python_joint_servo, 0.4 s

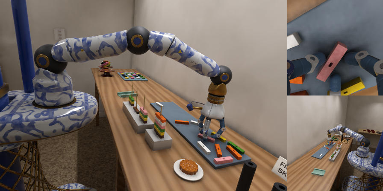R joints 24 68 2 46 -3 66 -55, 643 -248 29, -1 0 -100, 84 55 -1, 33, tips 0 -25 147, 21 12 147, -21 12 146. Torso joints 527. Base. Camera 168 -730 383, 34 89 -31, 94 -33 7
arm.servo_j([0.414, 1.185, 0.037, 0.810, -0.044, 1.156, -0.960])
arm.gripper.move(0.033)
arm.move_thumb(0.000, -0.025, 0.147)
arm.move_index(0.021, 0.012, 0.147)
arm.move_middle(-0.021, 0.012, 0.146)
torso.move(0.527)
base.move(0.000, 0.000, 0.000)

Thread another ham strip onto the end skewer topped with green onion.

arm.gripper.move(0.019)
arm.move_thumb(0.000, -0.017, 0.147)
arm.move_index(0.015, 0.008, 0.147)
arm.move_middle(-0.015, 0.009, 0.146)
